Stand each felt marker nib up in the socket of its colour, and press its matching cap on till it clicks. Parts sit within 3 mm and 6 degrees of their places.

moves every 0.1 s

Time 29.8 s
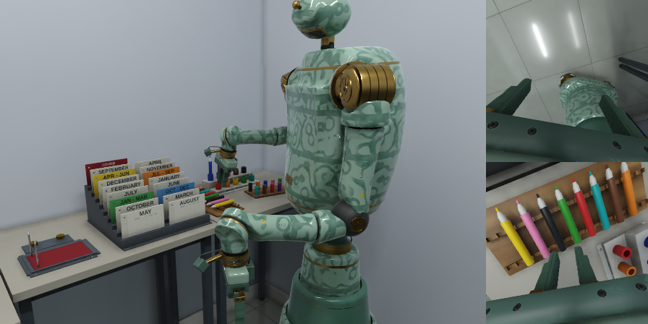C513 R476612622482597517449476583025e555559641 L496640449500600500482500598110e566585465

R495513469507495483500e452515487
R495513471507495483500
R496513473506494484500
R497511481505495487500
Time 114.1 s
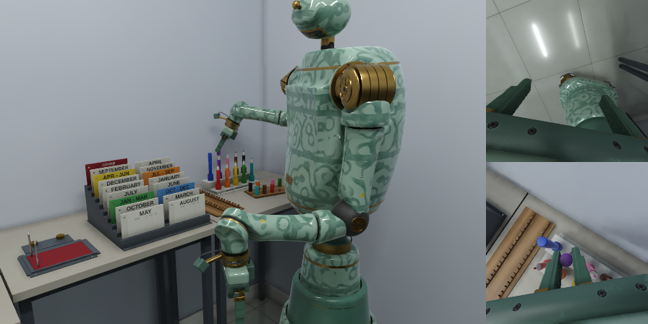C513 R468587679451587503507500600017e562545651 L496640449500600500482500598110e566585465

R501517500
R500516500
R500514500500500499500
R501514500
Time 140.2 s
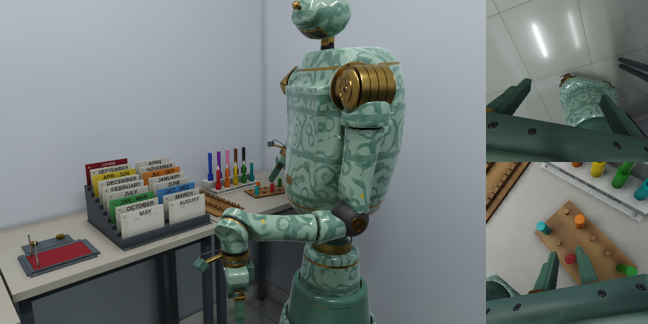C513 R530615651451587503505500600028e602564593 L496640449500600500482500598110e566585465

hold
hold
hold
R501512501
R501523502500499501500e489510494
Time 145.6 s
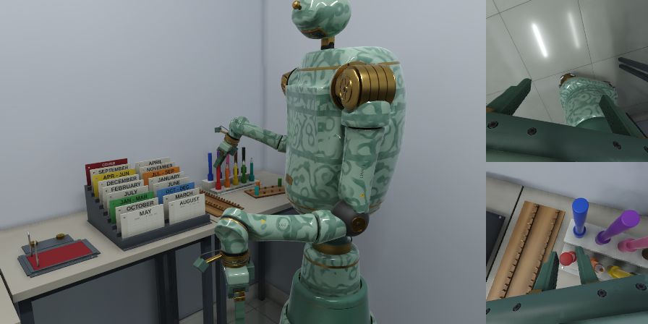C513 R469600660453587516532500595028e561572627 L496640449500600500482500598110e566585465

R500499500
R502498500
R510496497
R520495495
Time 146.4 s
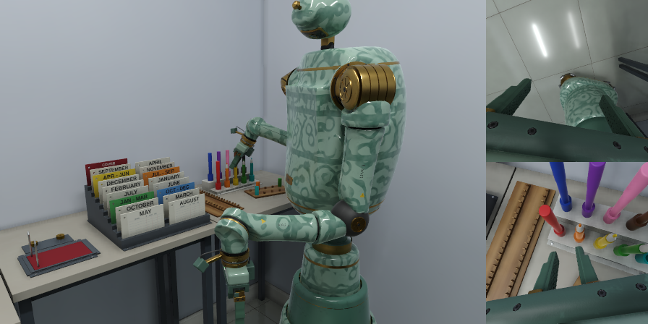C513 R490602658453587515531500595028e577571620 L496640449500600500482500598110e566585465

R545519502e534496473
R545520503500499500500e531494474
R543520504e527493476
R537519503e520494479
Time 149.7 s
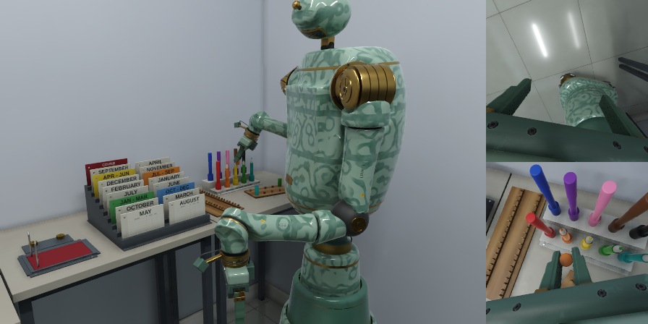C513 R489594665453587516531500595017e579565628 L496640449500600500482500598110e566585465

R468489509e471497520
R479496507
R489499504
hold
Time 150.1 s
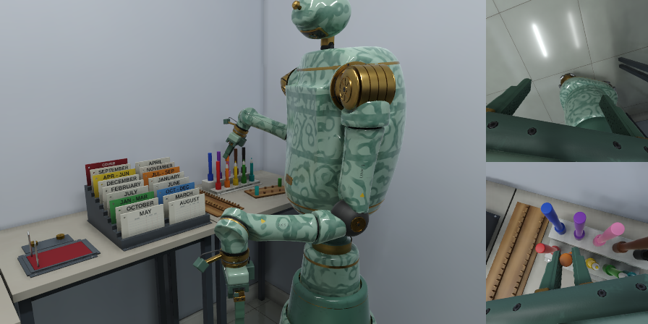C513 R479592668453587516531500595017e569563634 L496640449500600500482500598110e566585465

hold
hold
R501504500
R501509500
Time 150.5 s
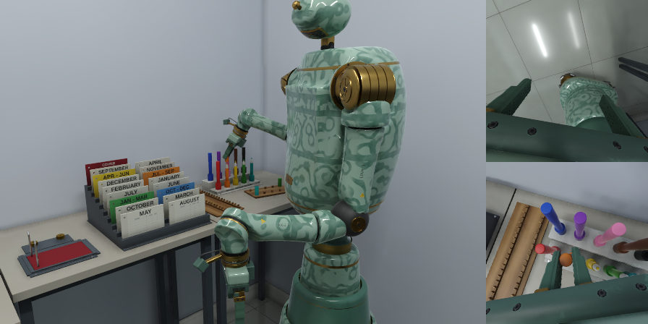C513 R479593668453587516531500595017e569564634 L496640449500600500482500598110e566585465

R501513500
R501515499
R501516499
R500516500500500499500
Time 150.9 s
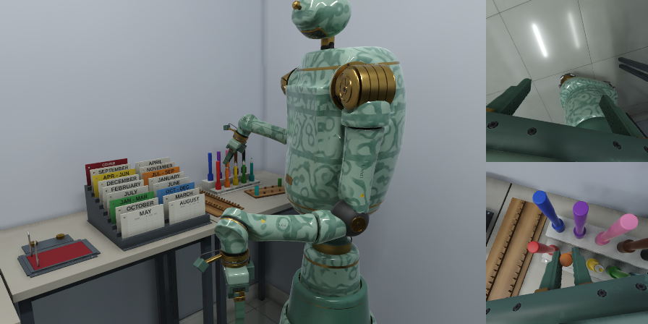C513 R479600668453587516531500595017e570566631 L496640449500600500482500598110e566585465

R500514500
R501512499499500498500
R502513500
R501512501
hold
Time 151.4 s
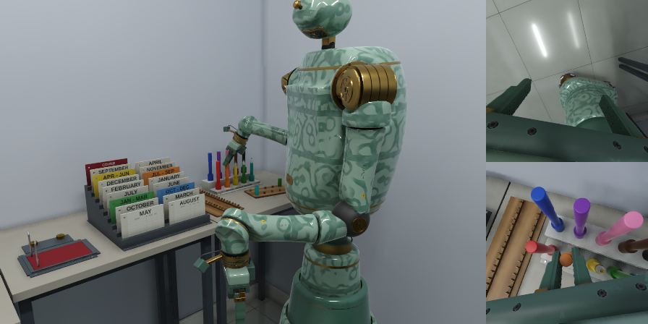C513 R479600668453587516531500595017e569566630 L496640449500600501482500598110e566585465

hold
R501506500499501499500
R501501500
R501499501500500499500
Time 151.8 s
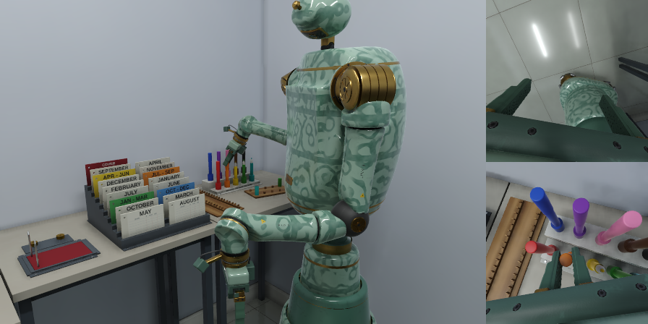C513 R479600668453587516532500595017e570567630 L496640449500600500482500598110e566585465

R501499500500500500511
R501499500500500500500
hold
R500499500
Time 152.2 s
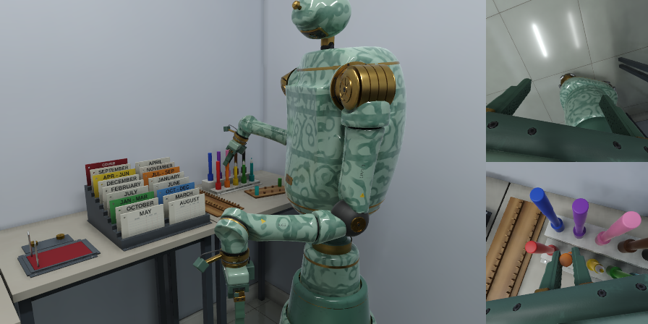C513 R479600668453587516532500595017e570566630 L496640449500600500482500598110e566585465

hold
hold
hold
hold
R502499499
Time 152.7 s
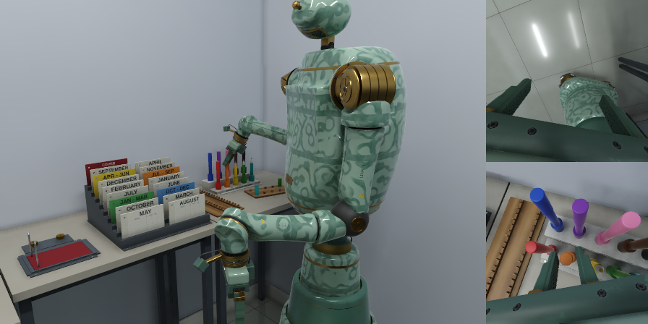C513 R479600668453587516532500595028e570566631 L496640449500600500482500598110e566585465

R510496497
R520494494e517500491
R533497493e527500484
R542502493e535498479
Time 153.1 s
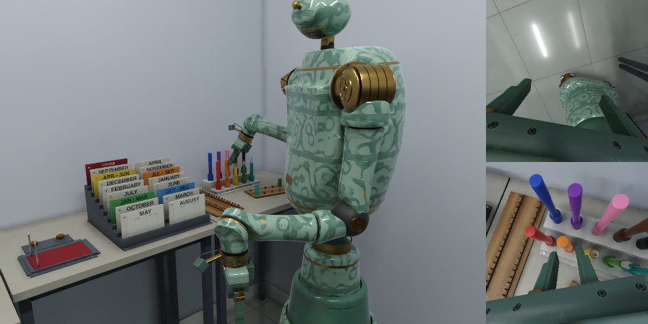C513 R487598666453587516532500595028e577566627 L496640449500600500482500598110e566585465

R547505493e538496474
R548508494500499500500e537495471
R549511495e534494469
R550512495e532492467
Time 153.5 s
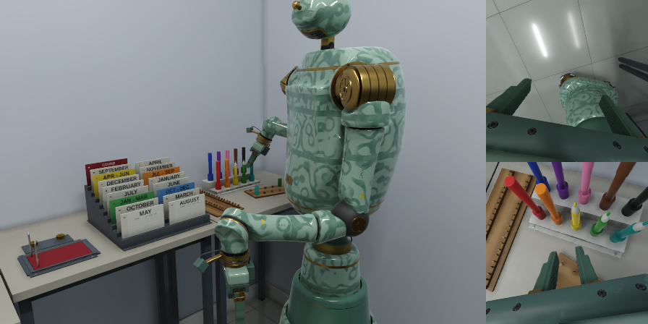C513 R508602664453587516531500595028e593564615 L496640449500600500482500598110e566585465

R548512495e528491467
R549513496e525490468
R549514496e521490469
R547514496e517490471
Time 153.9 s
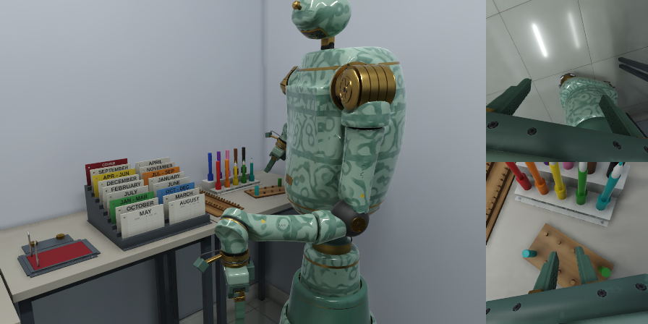C513 R529607662453587516531500595028e604560600 L496640449500600500482500598110e566585465

R545514496500500499500e514491474
R540514497e510493479
R529514498e505497485
R518512499e501499491
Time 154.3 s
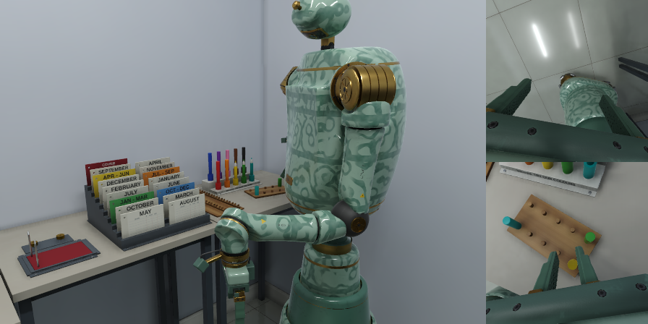C513 R546613661453587516531499595028e609557591 L496640449500600500482500598110e566586465

R508507499e500500496
Re500500499
hold
hold
R500500500
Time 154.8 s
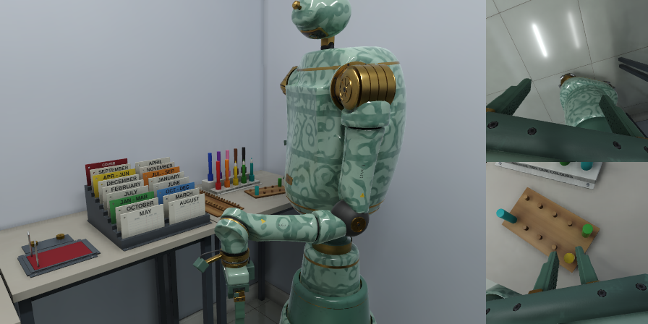C513 R548615661453587516531499595028e609557590 L496640449500600500482500598110e566585465

R500502500500499500500
R499512500
R498522501
R499521501
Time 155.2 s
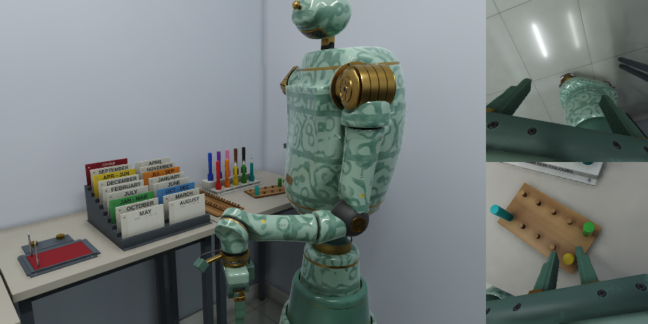C513 R548620661453587515530500595028e607559590 L496640449500600500482500598110e566585465

R500514500
R500508500
hold
hold
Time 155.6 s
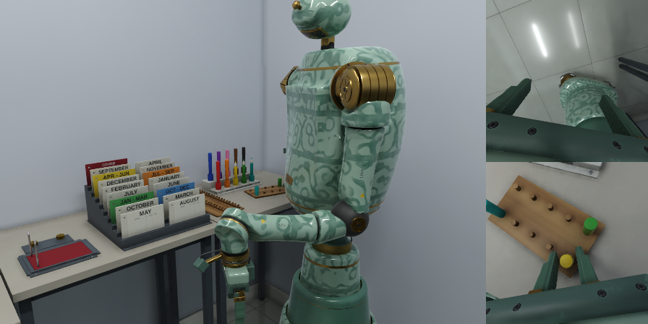C513 R548625661453587515530499595028e606561590 L496640449500600500482500598110e566585465

R500500500500500500472
hold
hold
hold
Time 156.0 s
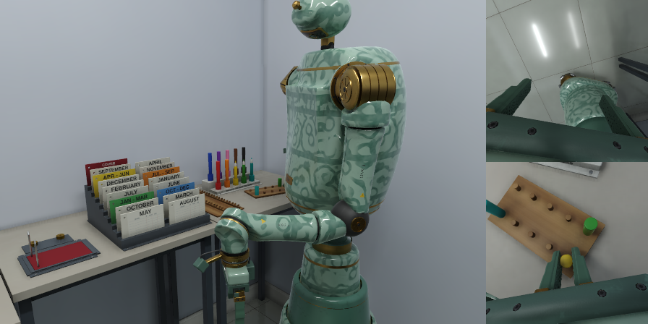C513 R548625661453587515530499595017e606561590 L496640449500600500482500598110e566585465

R500498500
R500488500e503497500
R499477500e507492502
R492467502e509489508
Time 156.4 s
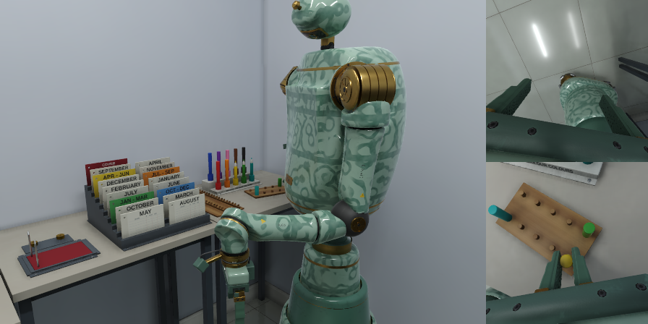C513 R547618661453587515530499595017e607559590 L496640449500600500482500598110e566585465

R483462504e508488516
R470465508e502492526
R460471510499500501500e494498534
R454476512e487502539
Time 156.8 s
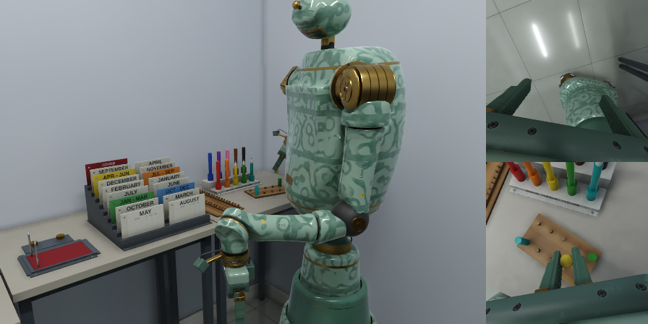C513 R533604665453587515530500595017e608556600 L496640449500600500482500598110e566585465

R452479512
R452483512500501500500
R451484513
R451485513e469504539
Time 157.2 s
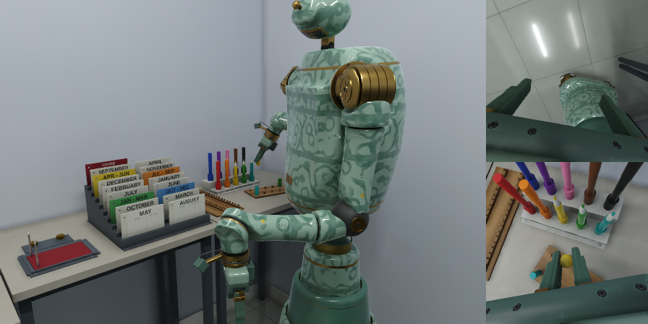C513 R512596670453587515531500595017e599556619 L496640449500600500482500598110e566585465

R451485513e465504536
R453487513e465500534
R458490512501501501500
R468495510
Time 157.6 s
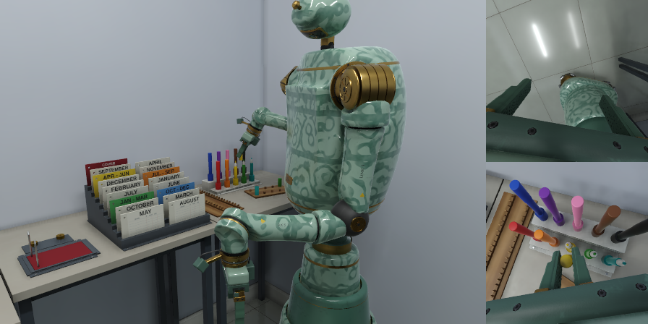C513 R492591675453587516532500595017e583557633 L496640449500600500482500598110e566585465

R478498508
R490500505
R497500501
hold
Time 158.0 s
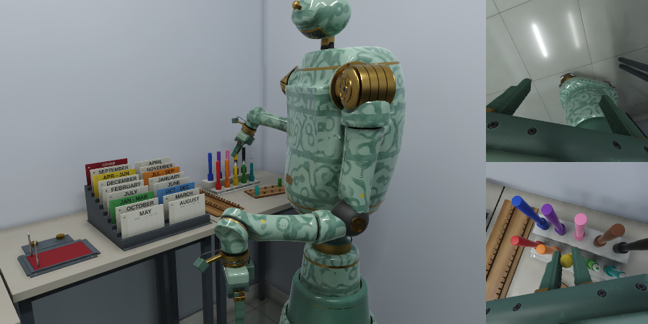C513 R488592677453587516532500595017e578556637 L496640449500600500482500598110e566585465

hold
R501504500
R501508501
R500512501
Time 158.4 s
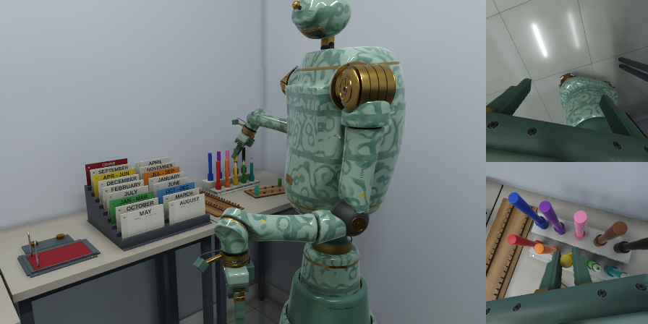C513 R488594677453587516532500595017e578557636 L496640449500600500482500598110e566585465

R500514500
R500516500500500499500
R500516500
R501514500500500499500
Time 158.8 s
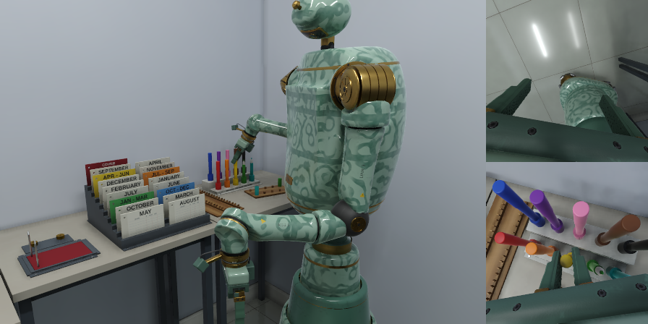C513 R488600677453587516532500595017e577560634 L496640449500600500482500598110e566585465

R501512499499500499500
R501513499
R501513500
R501513500498500498500
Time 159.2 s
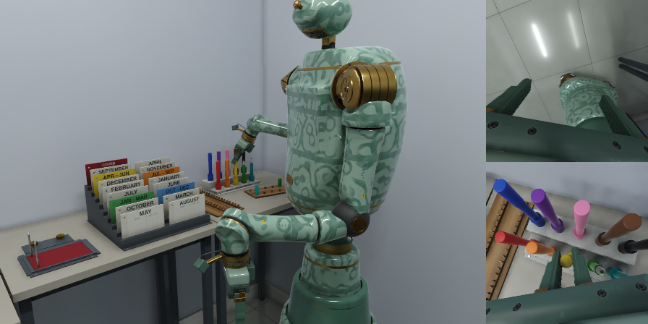C513 R488600677453587516532499595017e577560634 L496640449500600501482499598110e566585465

hold
R501512500
R501506500499500499500
R501501500499500500500
R501499500
